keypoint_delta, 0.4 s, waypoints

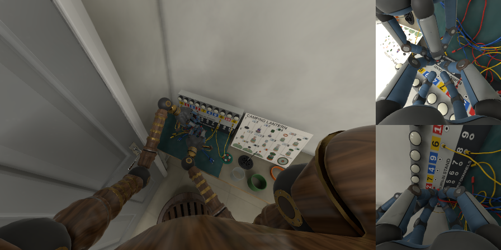R 91 771 508, 32 14 94, -56 82 7, 1, tips 0 -12 174, 10 1 174, 0 8 173, -10 0 173. L 60 734 543, 70 72 5, -64 65 -40, 21, tips 0 21 179, 29 5 182, 0 -21 179, -20 0 179. Base. Head -10 54. Camera 946, 0 81 58, 100 0 0

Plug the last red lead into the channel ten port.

R512499495500505499505497498t500506496i487500492m500490494r510500494 L507461487456521539459534531t500499500i491495497m500501500r500500500 E500500
